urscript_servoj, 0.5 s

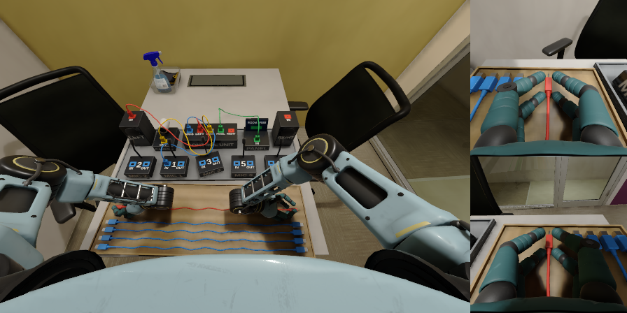R joints 68 -3 -141 80 -99 105 99, 298 -212 35, 0 -91 -42, -100 0 0, 8, tips 19 -12 131, 19 12 131, -19 12 131, -19 -12 131. L joints 65 44 -132 96 40 -102 -97, 311 448 36, 1 91 -42, 100 -1 0, 9, tips 19 13 131, 19 -12 131, -19 -13 131, -19 13 131. Torso joints 749. Base. Head 0 57. Camera 123 2 685, 54 0 -84, 0 -100 0
servoj([1.1939, -0.0551, -2.4579, 1.3984, -1.7297, 1.8250, 1.7283]) # right
rq_move(236) # right
set_thumb([0.019, -0.012, 0.131]) # right
set_index([0.019, 0.012, 0.131]) # right
set_middle([-0.019, 0.012, 0.131]) # right
set_ring([-0.019, -0.012, 0.131]) # right
servoj([1.1298, 0.7737, -2.2997, 1.6768, 0.6961, -1.7871, -1.6957]) # left
rq_move(235) # left
set_thumb([0.019, 0.013, 0.131]) # left
set_index([0.019, -0.012, 0.131]) # left
set_middle([-0.019, -0.013, 0.131]) # left
set_ring([-0.019, 0.013, 0.131]) # left
set_torso([0.749])
set_base([0.000, 0.000, 0.0000])
set_head([-0.0016, 1.0000])

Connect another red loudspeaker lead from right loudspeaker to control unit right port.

servoj([1.1924, -0.0573, -2.4572, 1.3954, -1.7290, 1.8258, 1.7277]) # right
rq_move(255) # right
set_thumb([0.019, 0.011, 0.118]) # right
set_index([0.019, -0.021, 0.109]) # right
set_middle([-0.019, -0.021, 0.110]) # right
set_ring([-0.019, 0.022, 0.108]) # right
servoj([1.1290, 0.7750, -2.2988, 1.6772, 0.6946, -1.7868, -1.6967]) # left
rq_move(255) # left
set_thumb([0.019, -0.009, 0.120]) # left
set_index([0.019, 0.018, 0.113]) # left
set_middle([-0.019, 0.019, 0.112]) # left
set_ring([-0.019, -0.019, 0.112]) # left
set_base([0.000, 0.000, -0.0002])
